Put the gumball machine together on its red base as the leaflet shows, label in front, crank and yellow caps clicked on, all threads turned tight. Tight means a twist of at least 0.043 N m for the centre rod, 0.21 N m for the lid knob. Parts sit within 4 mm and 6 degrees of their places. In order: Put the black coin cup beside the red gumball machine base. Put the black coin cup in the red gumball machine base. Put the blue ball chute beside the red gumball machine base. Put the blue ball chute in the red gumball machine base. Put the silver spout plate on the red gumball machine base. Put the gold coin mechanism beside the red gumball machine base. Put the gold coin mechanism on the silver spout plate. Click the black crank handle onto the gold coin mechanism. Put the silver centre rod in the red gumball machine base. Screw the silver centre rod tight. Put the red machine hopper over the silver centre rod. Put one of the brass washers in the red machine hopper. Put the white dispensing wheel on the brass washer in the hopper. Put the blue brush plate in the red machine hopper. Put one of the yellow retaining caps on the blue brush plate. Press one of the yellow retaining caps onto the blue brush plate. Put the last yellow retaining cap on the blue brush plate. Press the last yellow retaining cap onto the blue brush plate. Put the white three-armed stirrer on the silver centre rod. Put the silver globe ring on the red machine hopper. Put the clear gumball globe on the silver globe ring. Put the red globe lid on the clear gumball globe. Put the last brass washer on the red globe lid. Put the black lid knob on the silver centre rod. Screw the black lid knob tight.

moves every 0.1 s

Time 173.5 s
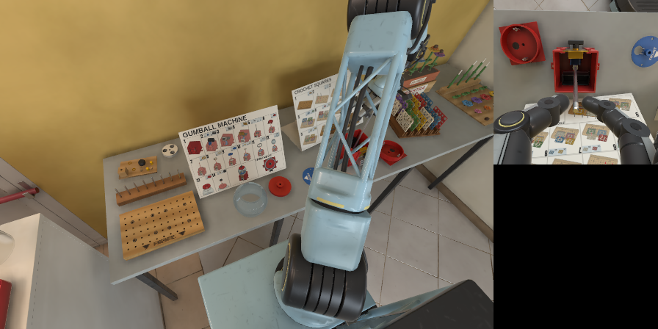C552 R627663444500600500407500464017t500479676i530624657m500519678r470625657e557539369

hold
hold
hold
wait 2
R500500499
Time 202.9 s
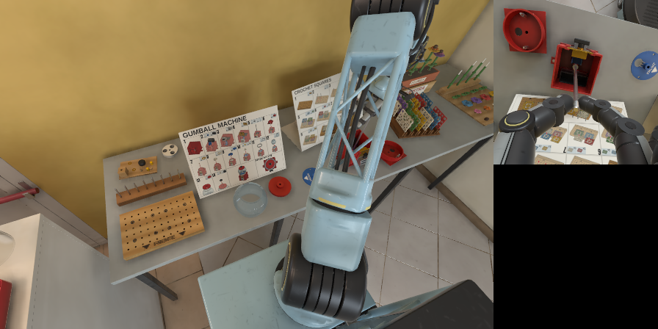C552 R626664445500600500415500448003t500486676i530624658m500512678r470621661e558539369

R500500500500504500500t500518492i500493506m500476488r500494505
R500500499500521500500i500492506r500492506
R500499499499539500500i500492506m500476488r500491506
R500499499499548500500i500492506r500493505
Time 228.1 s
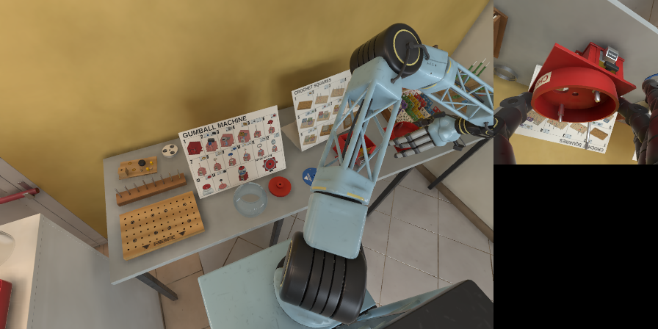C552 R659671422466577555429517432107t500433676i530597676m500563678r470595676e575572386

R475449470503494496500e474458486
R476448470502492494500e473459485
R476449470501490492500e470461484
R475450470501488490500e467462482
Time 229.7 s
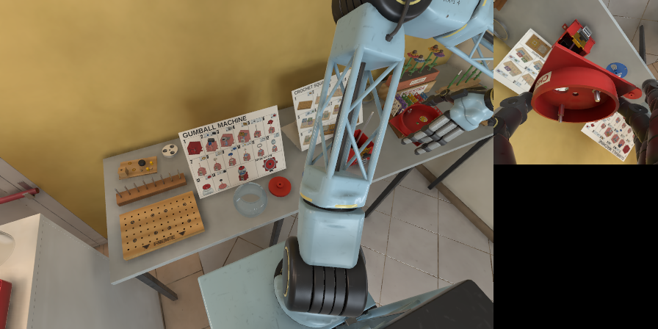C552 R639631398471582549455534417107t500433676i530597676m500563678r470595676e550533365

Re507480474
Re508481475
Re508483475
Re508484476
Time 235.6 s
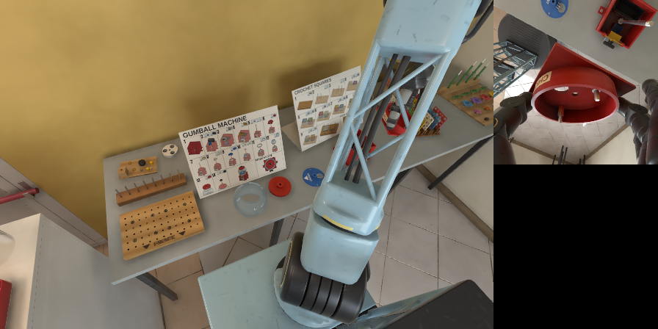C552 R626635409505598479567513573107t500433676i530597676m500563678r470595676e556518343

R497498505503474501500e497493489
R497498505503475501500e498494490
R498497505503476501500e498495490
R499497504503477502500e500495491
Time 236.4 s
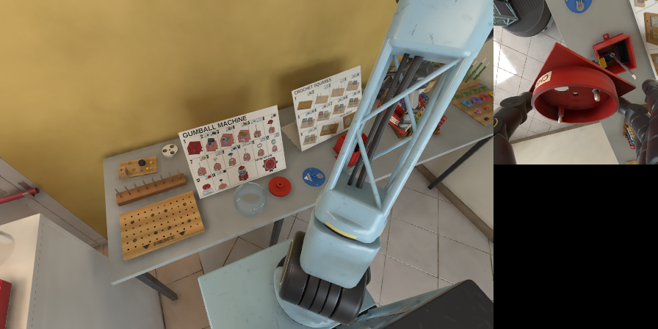C552 R625634413510599492504507600107t500433676i530597676m500563678r470595676e555514335

R499497504502481502500
R499497505501482503500
R498498505501482503500
R499498505501483502500
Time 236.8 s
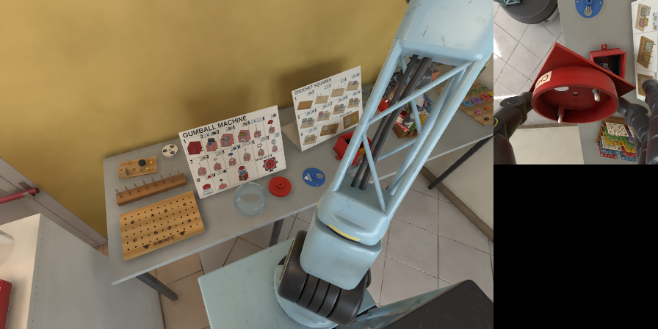C552 R624633415508600497477505597107t500433676i530597676m500563678r470595676e557514333

R499497503501484502500
R499497503501485502500e502500500
R499498504501485502500
R499498505500485502500
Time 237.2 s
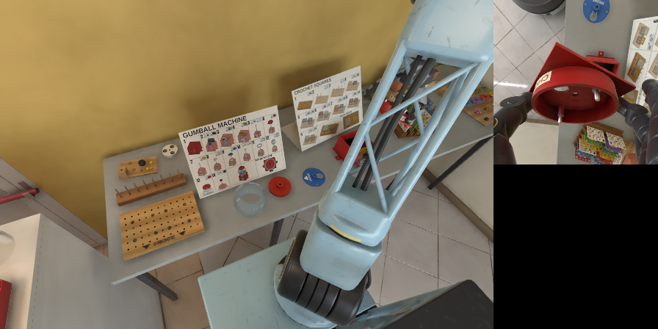C552 R624633417506600500455503589107t500433676i530597676m500563678r470595676e558514333

R499497503500486502500
R500497503500488502500
R499498503500488502500
R499498503500489502500
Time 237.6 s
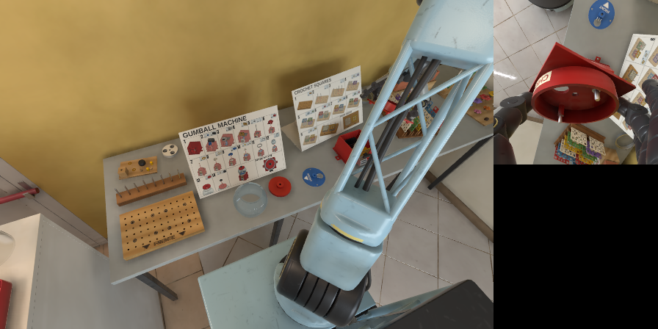C552 R623632419503600500439502579107t500433676i530597676m500563678r470595676e561514333

R499498503500490501500
R500498503500491501500
R499498503500491501500
R500498502500492501500
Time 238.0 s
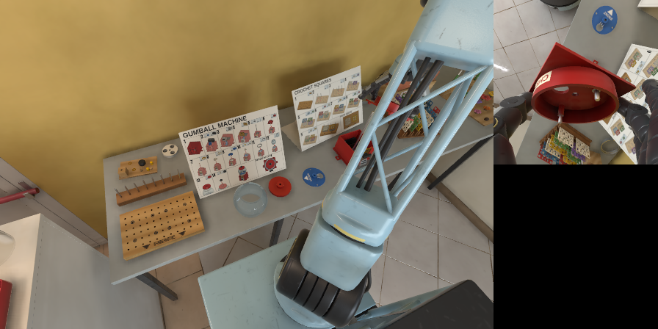C552 R623632420501600500428501570107t500433676i530597676m500563678r470595676e562515333

R500498501500494501500
R499498501500495501500
R499498502500495501500
R499499501500496500500
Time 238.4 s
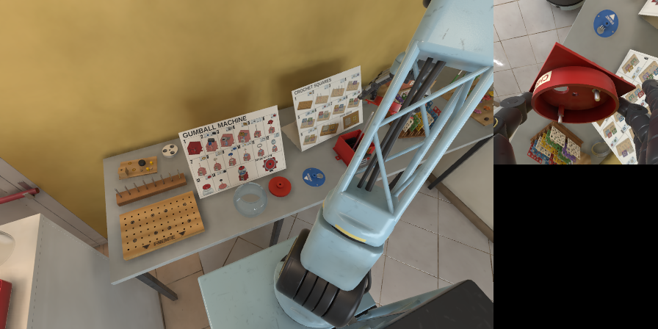C552 R623631421500600500423500564107t500433676i530597676m500563678r470595676e563515333

R500499500500498500500
hold
hold
R500500501
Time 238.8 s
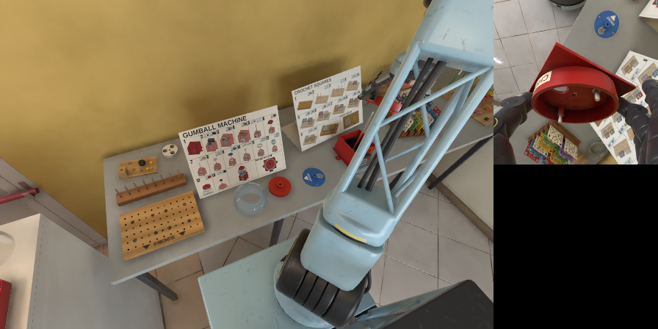C552 R623631421500600500422500562107t500433676i530597676m500563678r470595676e563515333

R502503504502499498500
R504507509505499496500
R508512516508500493500
R511517522512500491500
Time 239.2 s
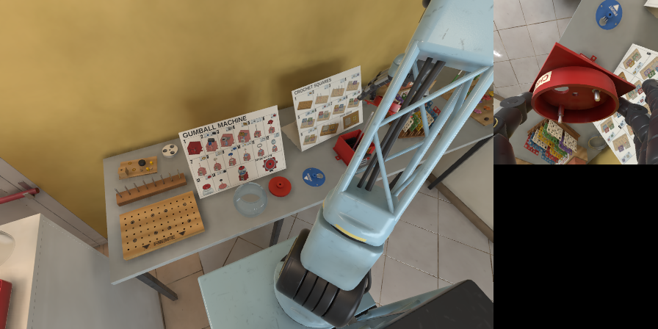C552 R625634425505600506421500562107t500433676i530597676m500563678r470595676e563515334

R514523528515500489500
R516526531517500487500
R516526532518500486500
R514524530517499487500
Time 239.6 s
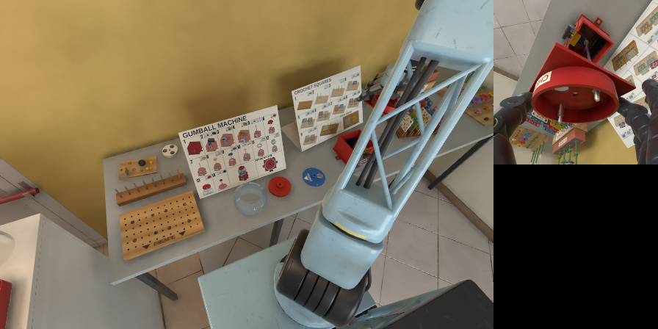C552 R632644437521594527421500562107t500433676i530597676m500563678r470595676e563517337

R512519524514499489500
R510515519511500491500
R506508511507500494500
hold
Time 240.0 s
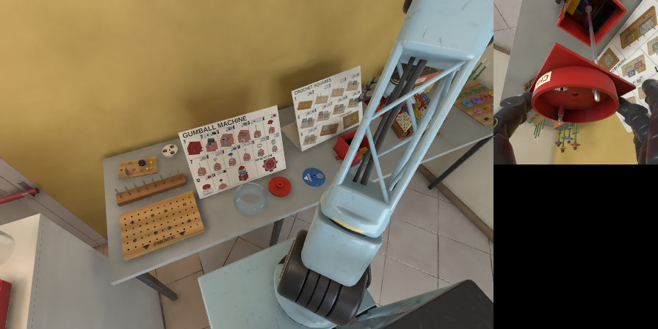C552 R636651446532586540421501561107t500433676i530597676m500563678r470595676e563520342

R500499499
R500499499501500500500
hold
hold
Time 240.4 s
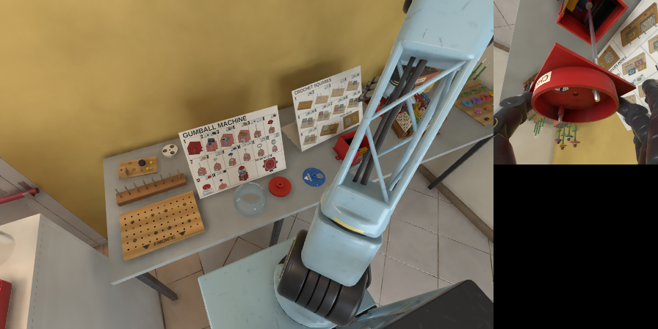C552 R636651446533585542421500561107t500433676i530597676m500563678r470595676e563520342

R488500497
R477501494
R472502493501500501500
R477503494
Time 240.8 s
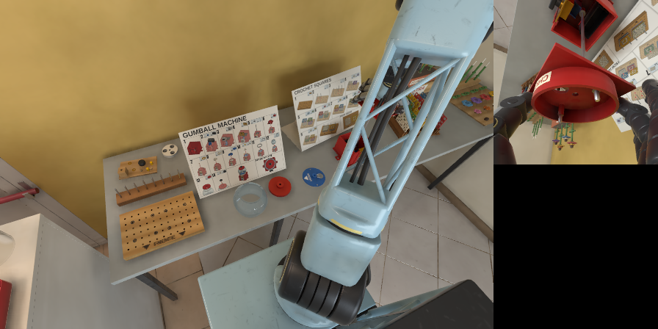C552 R629651444532585542421500561107t500433676i530597676m500563678r470595676e559518341

R488507496
R495510499
R498510500
R499509500
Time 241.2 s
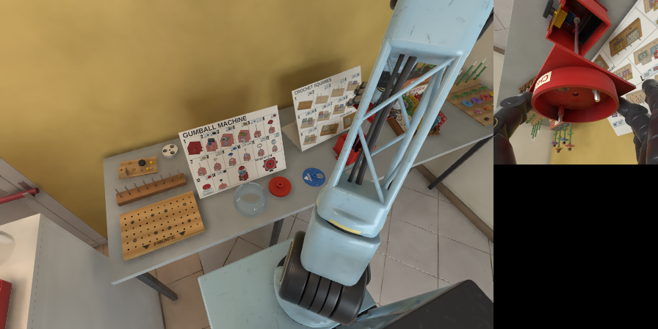C552 R626655443532585542421499561107t500433676i530597676m500563678r470595676e557518342

R500505499
hold
hold
R499499500
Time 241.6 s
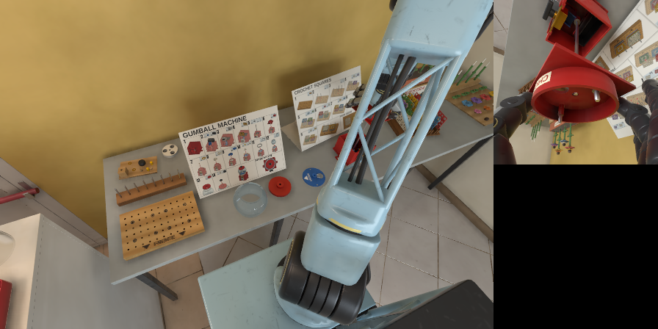C552 R626656443532585542421499561107t500433676i530597676m500563678r470595676e558519343

R499500500
R500504500
R500508499
R500510499
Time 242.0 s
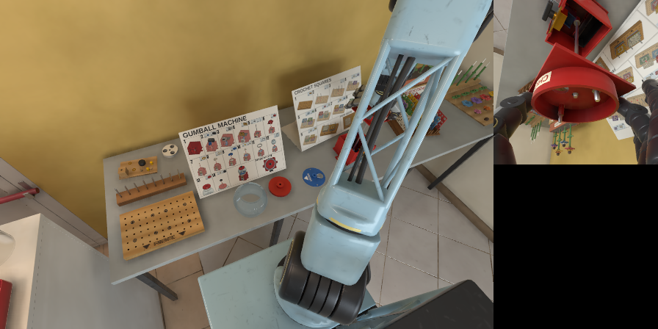C552 R626658443532585542421499561107t500433676i530597676m500563678r470595676e558519344

R500508500
hold
hold
hold
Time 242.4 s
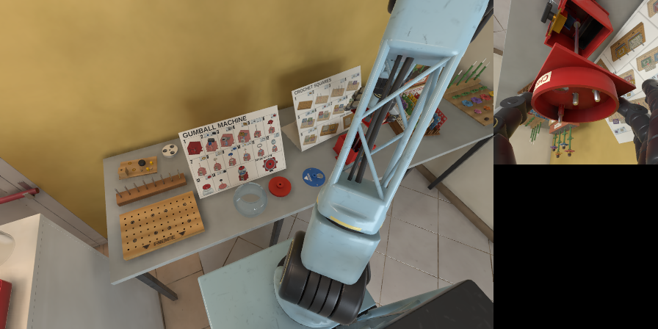C552 R626661443532585542421499561107t500433676i530597676m500563678r470595676e558520345

R500512499
R500526499
R500539500
R500542500
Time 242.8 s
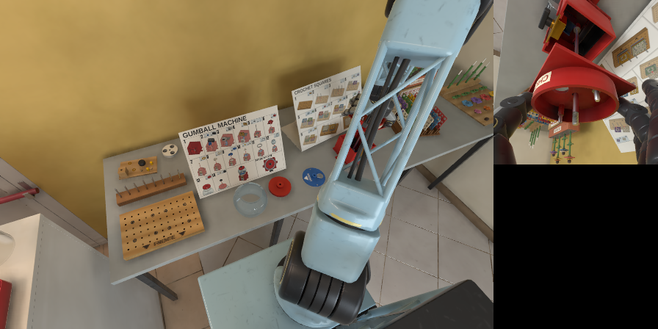C552 R626670443532585542421499561107t500433676i530597676m500563678r470595676e561524350

R499543499
R499543499
R499540499
R499534499
